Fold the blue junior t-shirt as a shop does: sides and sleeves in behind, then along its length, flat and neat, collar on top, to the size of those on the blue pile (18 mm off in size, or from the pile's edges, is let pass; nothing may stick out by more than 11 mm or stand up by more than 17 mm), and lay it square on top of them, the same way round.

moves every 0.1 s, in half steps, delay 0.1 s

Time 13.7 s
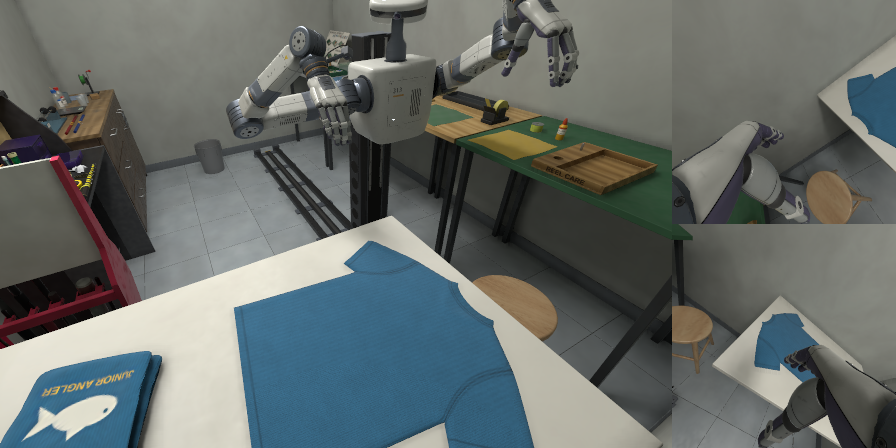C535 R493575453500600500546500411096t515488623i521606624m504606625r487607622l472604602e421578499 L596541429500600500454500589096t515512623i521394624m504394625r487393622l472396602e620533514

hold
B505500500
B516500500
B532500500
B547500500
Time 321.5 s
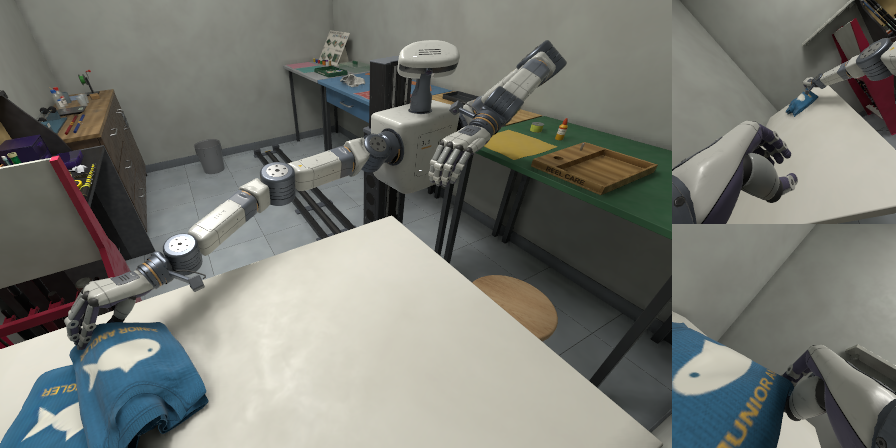C535 R378623334453563438462422450004t515533625i521553626m505553626r487547622l472549609e450608447 L554593417467591474571542556022t515472624i521434625m504435625r487433621l472432609e641550503

R486488512497504502500
R484490516498504501500
R484494516497504502500
R481498515497504504500
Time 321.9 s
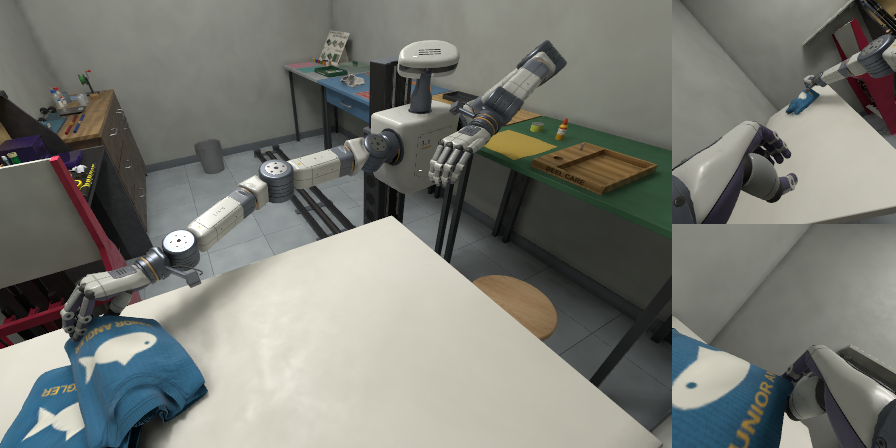C535 R375621337451561438461421452004t514534625i521553626m505553626r487547622l472549609e449607449 L554593417467591474571542556022t515472624i521434625m504435625r487433621l472432609e641550503

R482500512497504504500
R482502512498504501500
R482504512498504501500
R482504512498504501500
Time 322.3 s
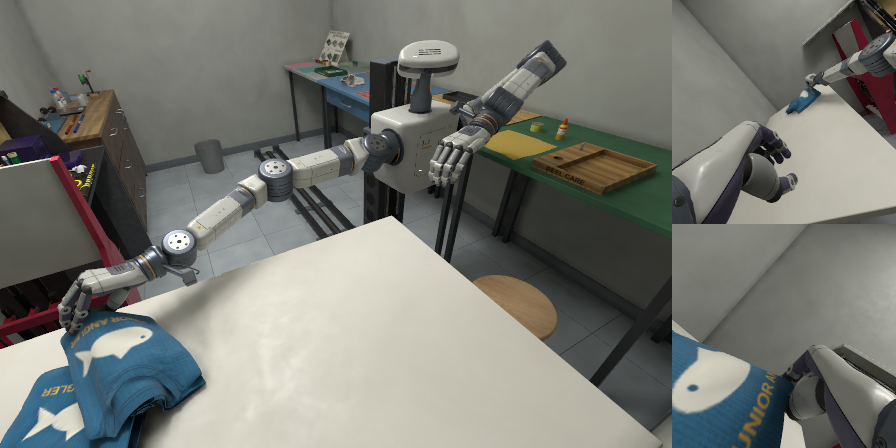C535 R372621339448560439462420455004t514534625i521553626m505553626r487547622l472549609e448607450 L554593417467591474571542556022t515472624i521434625m504435625r487433621l472432609e641550503

R484506509498504501500
R486506508498504501500
R486508508498504501500
R488508507
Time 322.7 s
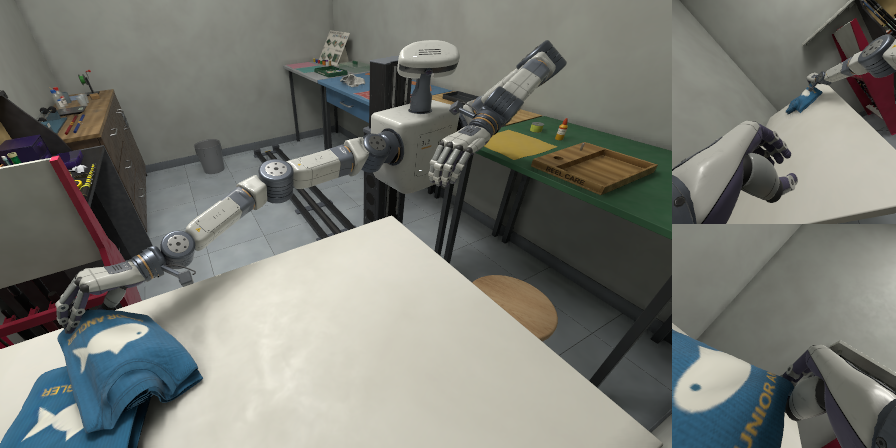C535 R368622341446559439461419456004t514534625i521553626m505553626r487547622l472549609e449608449 L554593417467591474571542556022t515472624i521434625m504435625r487433621l472432609e641550503

R491506505499502503500
R495504503
hold
hold
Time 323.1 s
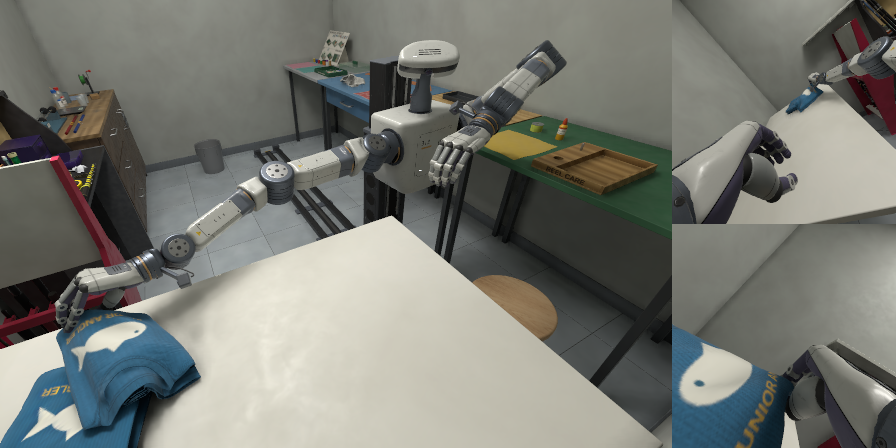C535 R367623342445557440461418458004t514534625i521553626m505553626r487547622l472549609e449608449 L554593417467591474571542556022t515472624i521434625m504435625r487433621l472432609e641550503

hold
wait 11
L500498500
L497486502502500499500
L493472504503498496500e490492506
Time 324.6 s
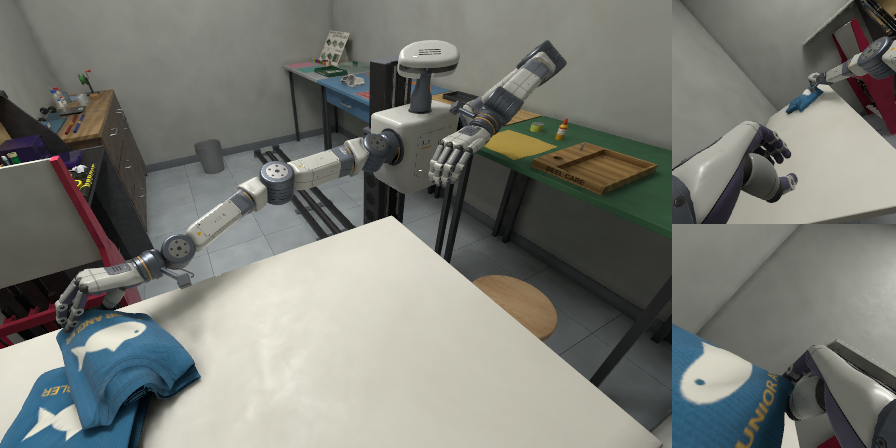C535 R367623342445557440461418458004t514534625i521553626m505553626r487547622l472549609e449608449 L554593417467591474571542556022t515472624i521434625m504435625r487433621l472432609e641550503

L487456505503498494500
L485448506503498494500
L483440507503498494500
L482436508505498493500e470482508
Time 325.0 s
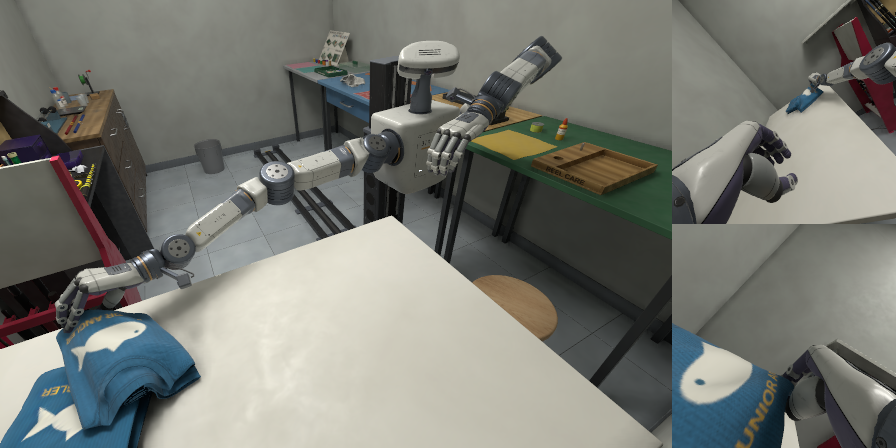C535 R366623342445557440461418457004t514534625i521553626m505553626r487547622l472549609e449609449 L551585418470592476572539558022t515472624i521434625m504435625r487433621l472432609e638547504

L480432509505498493500e466486505
L482430508507498492500e462486505
L482428508507498492500e454482507
L480428509505496493500e448482506
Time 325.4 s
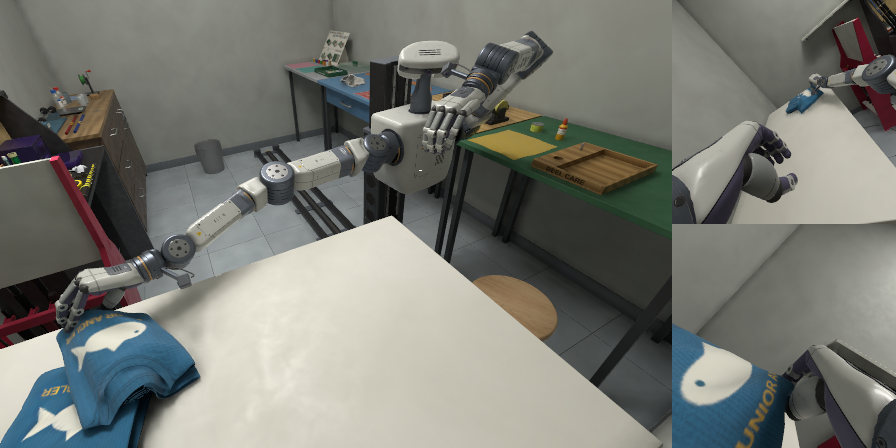C535 R367623342444557440461418457004t514534625i521553626m505553626r487547622l472549609e449609449 L548572419475595479573533560022t515472624i521434625m504435625r487433621l472432609e631544506

L480430509505496493500
L482434508505498493500
L485442506505498493500
L490466503
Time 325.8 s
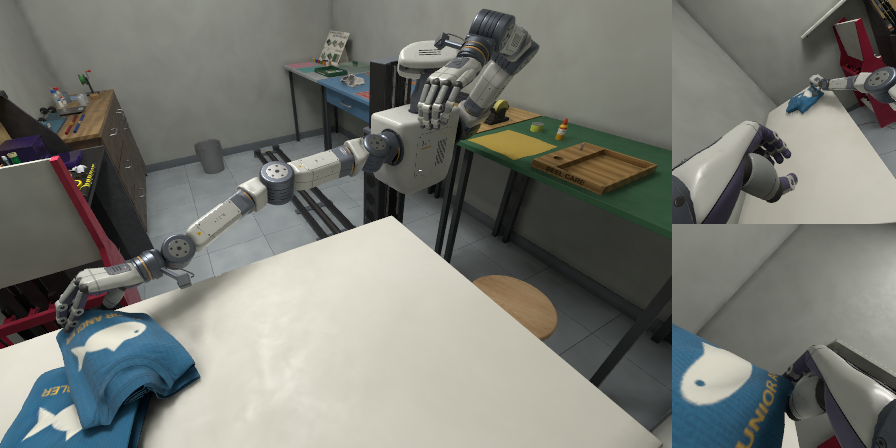C535 R367623342444557440461418457004t514534625i521553626m505553626r487547622l472549609e449609449 L545559421480596482573527563022t515472624i521434625m504435625r487433621l472432609e622541507

hold
L500498500
L500500500
hold
hold
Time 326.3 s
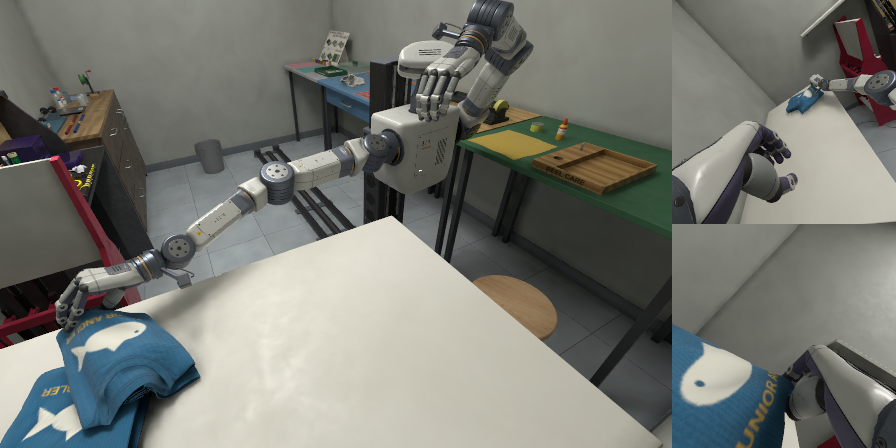C535 R367623342445557440461418458004t514534625i521553626m505553626r487547622l472549609e449609449 L544556422482597482573525563022t515472624i521434625m504435625r487433621l472432609e617541506

hold
hold
L501500502
hold
L501498502
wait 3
Rt503521492i499488495m499496497r500503501l499503501
Rt501504498i500507501m499509500r499513502l497513502
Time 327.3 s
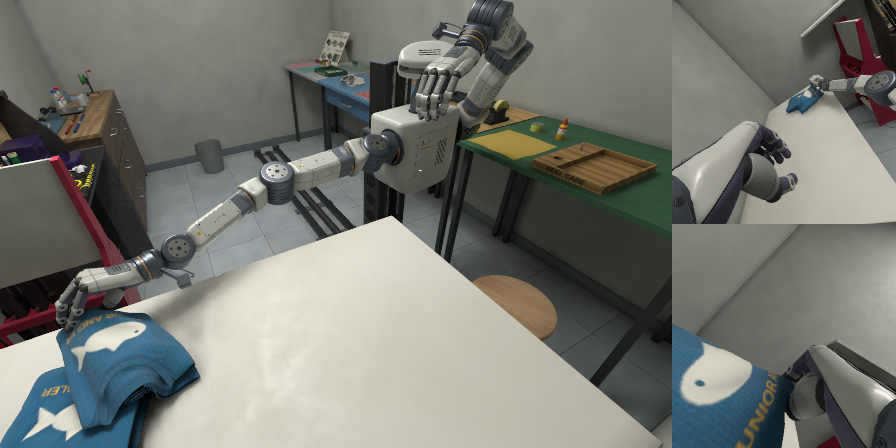C535 R366623342445557440461418458004t514534625i521553626m505553626r487547622l472549609e449609449 L544556422482597482573525563022t515472624i521434625m504435625r487433621l472432609e618541507

Rt501484500i500521501m499520500r499529501l498526502
Rt501477500i500529500m500523500r500531500l501532499
Rt501475499i500528496r501520499
Rt500487499i500515497m500513499r501511498
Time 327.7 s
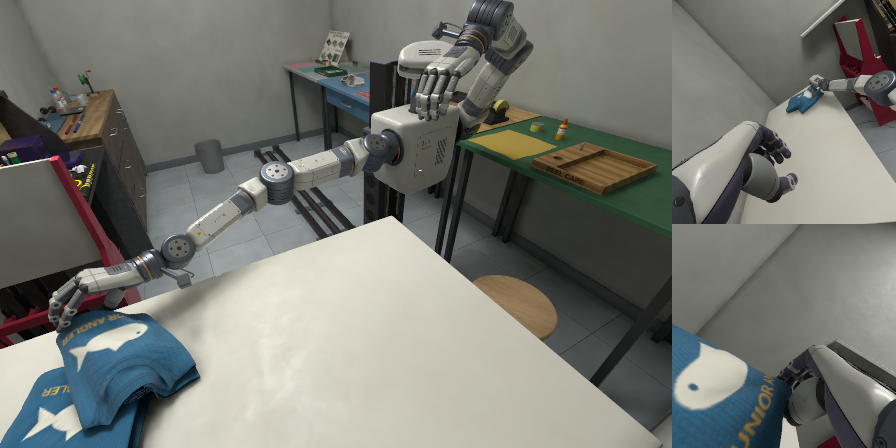C535 R366623342444557440461418458032t515523625i521569628m504570626r486572623l470573612e449609449 L544556422482597482573525563022t515472624i521434625m504435625r487433621l472432609e618541507

Rt500496500i500505499r501505499l501504499
Rm500505500
Rt500501500
hold
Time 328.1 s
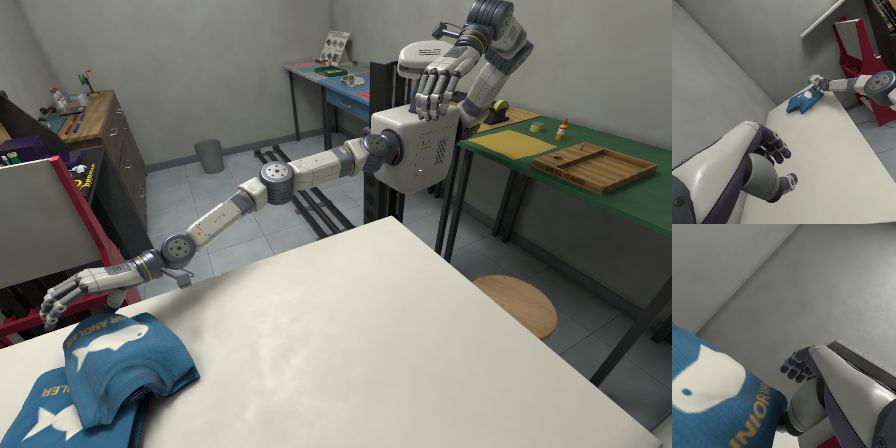C535 R366623342444557440461418458058t515510625i521583625m504583625r488583622l472585609e449609449 L544556422482597482573525563022t515472624i521434625m504435625r487433621l472432609e618541507

hold
R498500501
R499500503
R500502504
R499502507
R499504510
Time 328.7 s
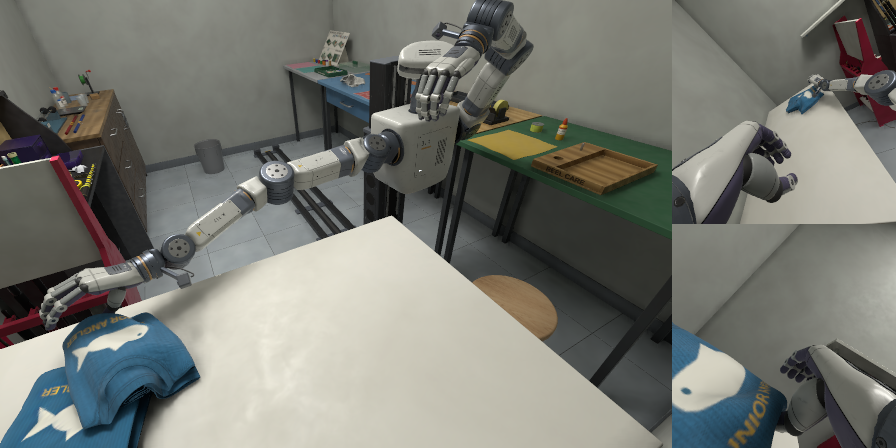C535 R366623343444557440461418458058t515510624i521583625m504583625r488583622l472585609e449608449 L544556422482597482573525563022t515472624i521434625m504435625r487433621l472432609e618541507

R494502515
R495502519
R493502524
R493502529
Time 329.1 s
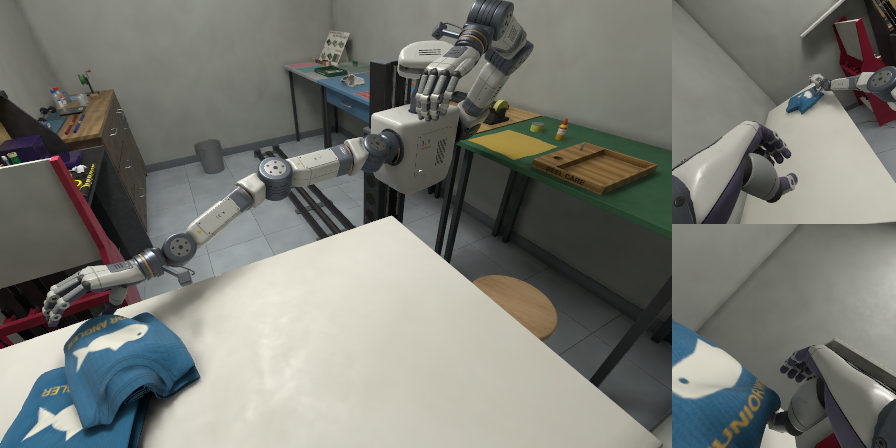C535 R366624345444557440461418458058t515510624i521583625m504583625r488583622l472585609e447606452 L544556422482597482573525563022t515472624i521434625m504435625r487433621l472432609e618541507

R495500532
R500496537
R506490536501500497500
R511486533504500495500
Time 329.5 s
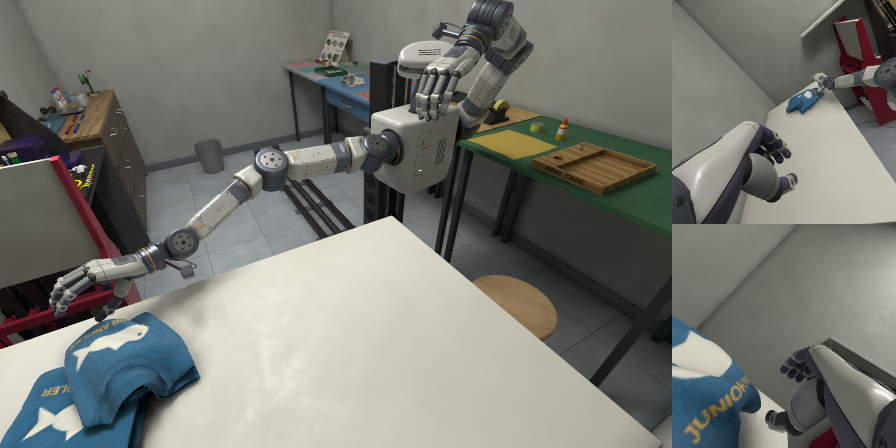C535 R365624351444557440461418458058t515510624i521583625m504583625r488583622l472585609e444602459 L544556422482597482573525563022t515472624i521434625m504435625r487433621l472432609e618541507

R518480529506498494500
R524478526510498492500
R530474525510498492500
R533474523511498491500
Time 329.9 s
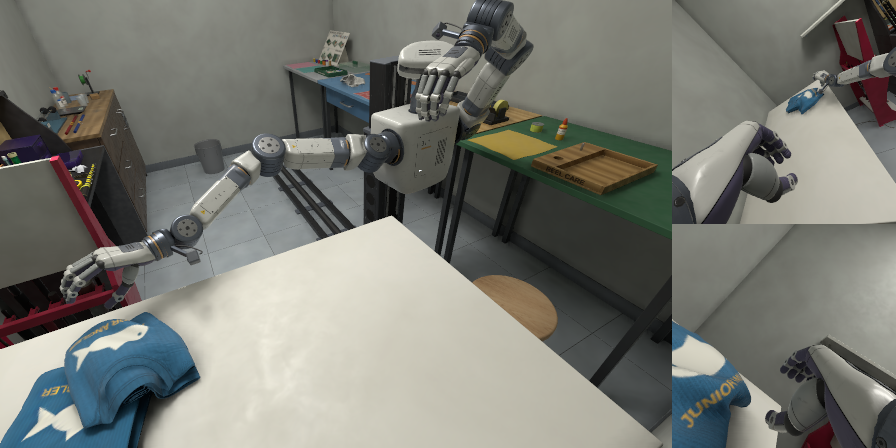C535 R368621357447561441459421455058t515510624i521583625m504583625r488583622l472585609e442593467 L544556422482597483573525563022t515472624i521434625m504435625r487433621l472432609e618541507

R538474520510496492500e515426523
R542474518510496490500e521424518
R547474515510496490500
R548474512510498490500
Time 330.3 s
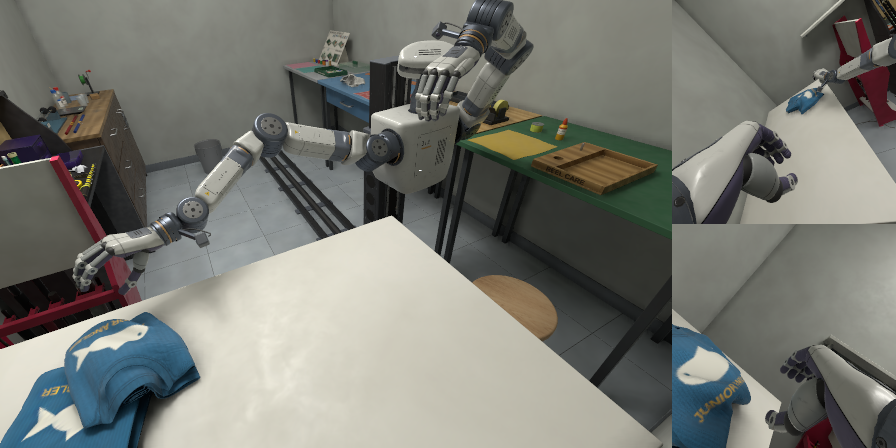C535 R375616361451567445456426449058t515510624i521583625m504583625r488583622l472585609e444580471 L544556422482597482573525563022t515472624i521434625m504435625r487433621l472432609e618541507

R549478509511498491500
R550480507511496491500
R550484504510496490500
R551486501510496490500
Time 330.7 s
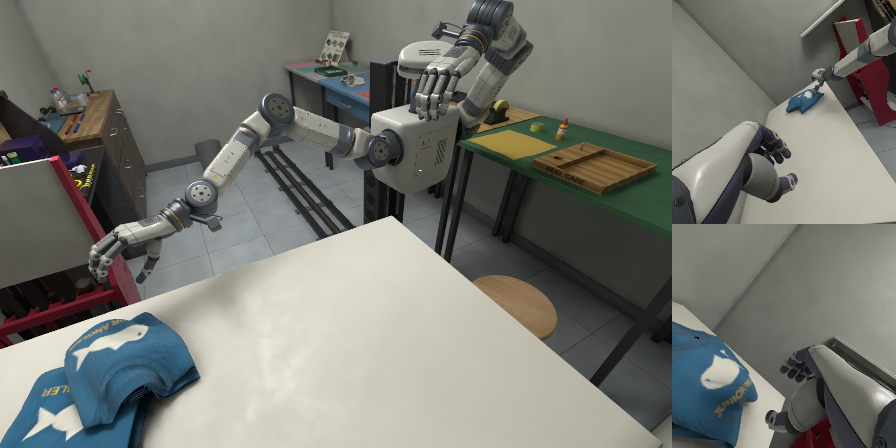C535 R384612363456574449452433444058t515510624i521583625m504583625r488583622l472585609e450568473 L544556422482597482573525563022t515472624i521434625m504435625r487433621l472432609e617541507

R550492500511498491500
R548496496511498491500
R545500495510498492500
R540500494508498493500
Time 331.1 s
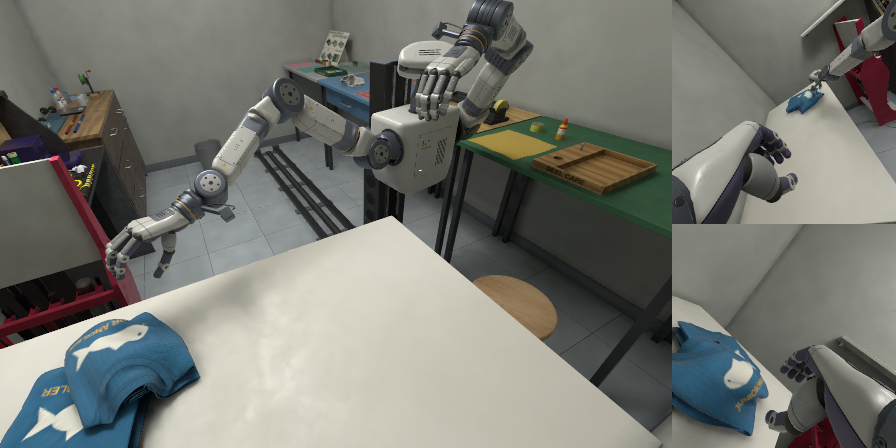C535 R394610363461580453450440438058t515510624i521583625m504583625r488583622l472585609e457558470 L544556422482597482573525563022t515472624i521434625m504435625r487433621l472432609e617541507

R529502495506498494500
R516500496
hold
hold
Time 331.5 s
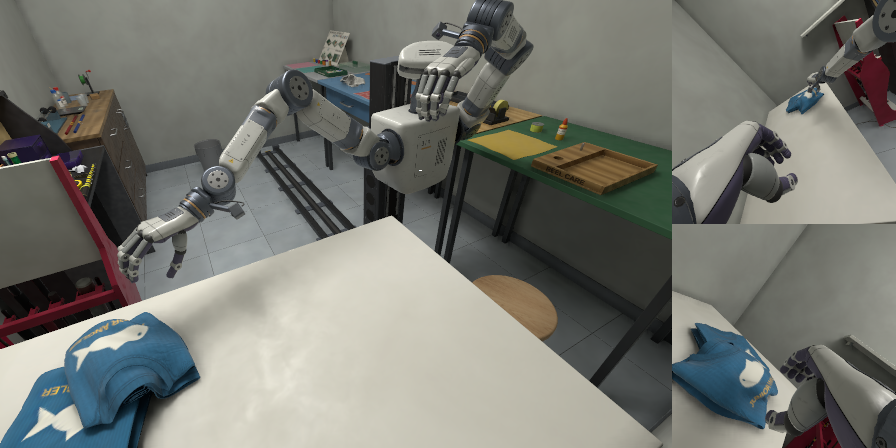C535 R400610362465583456448444435058t515510624i521583625m504583625r488583622l472585609e463553468 L544556422482597482573525563022t515472624i521434625m504435625r487433621l472432609e617541507

hold
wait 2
Rt516509501i500510499m500504501r500501500
Rt541529494i502528494m500517502r499511500l499504499
Rt554552479i504544485m500544495r498529497l495514495
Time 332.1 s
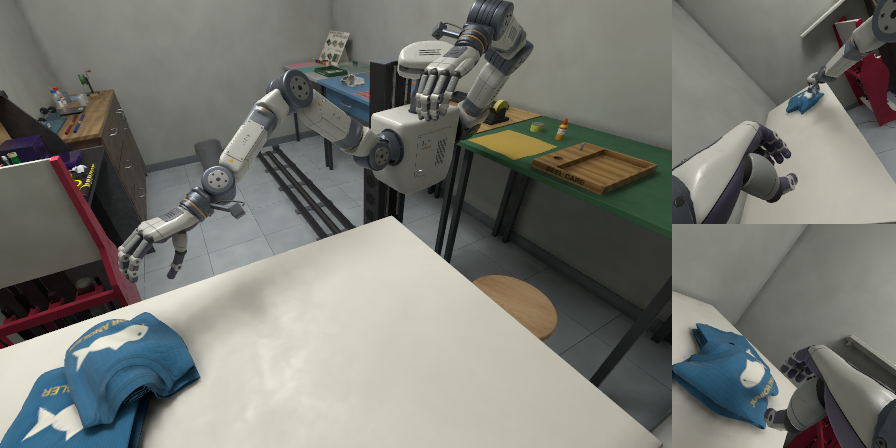C535 R400610362465583456448444435058t523514625i521588625m504585626r488584622l472585609e463553467 L544556422482597482573525563022t515472624i521434625m504435625r487433621l472432609e617541507

Rt539568461i505549473m501559481r496547486l492524489
Rt499571454m501550476r496547478l490528482
Rt485547467r497527484l492524481
Ri501505495m500511490r499511491
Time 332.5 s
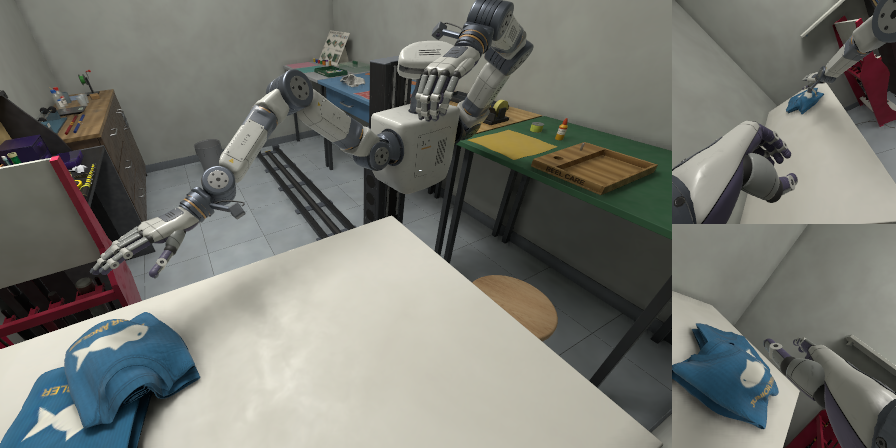C535 R400610362465583456448444435037t570592581i526641600m504647608r484635607l463612596e463553467 L544556422482597482573525563022t515472624i521434625m504435625r487433621l472432609e617541507

Rt492505499r499506494l498507493
R500502500t497501501
R503510501502500499500r499504496l500501499
R504520500503498498500t501500500
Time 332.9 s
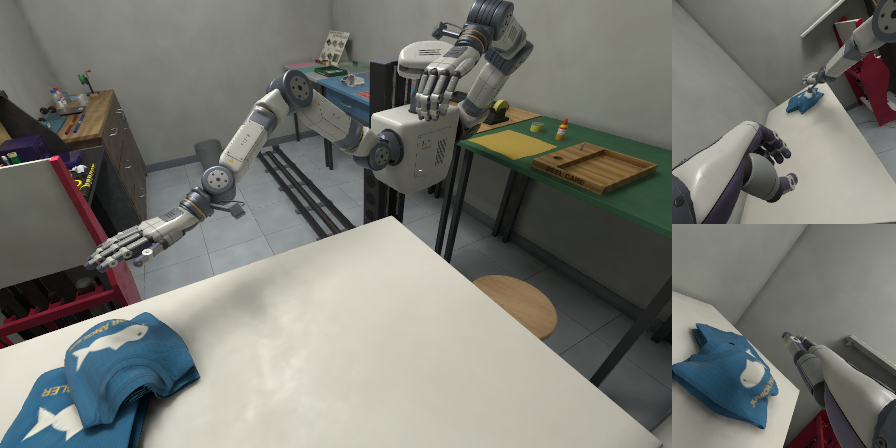C535 R400611362465583456448444435031t556603575i527643597m504654602r483644598l460623585e463553468 L544556422482597482573525563022t515472624i521434625m504435625r487433621l472432609e617541507

R508528498505498497500
R508534498507496496500t501500499
R510538497507496496500
R510540497509496495500
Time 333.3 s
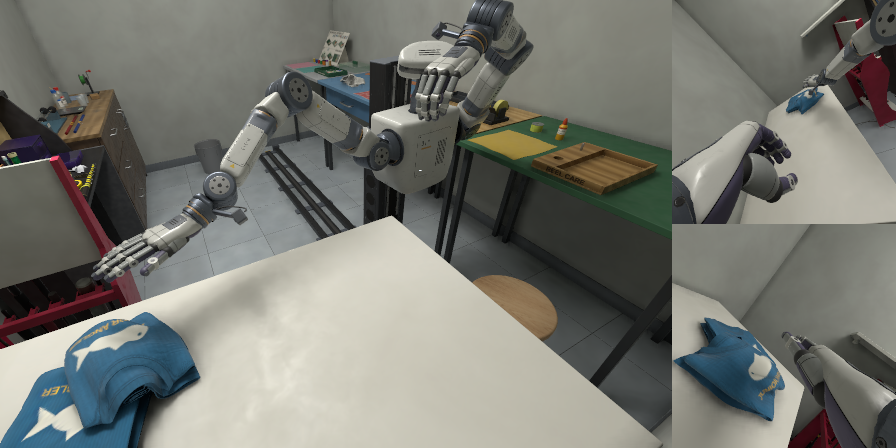C535 R402616362468585459448447432031t557603575i527643597m504654602r482645598l460623585e462554466 L544556422482597482573525563022t515472624i521434625m504435625r487433621l472432609e617541507

R510544497509496495500t499501500
R510546497510496497500
R511550499509496495500
R511550499509496495500t501500500
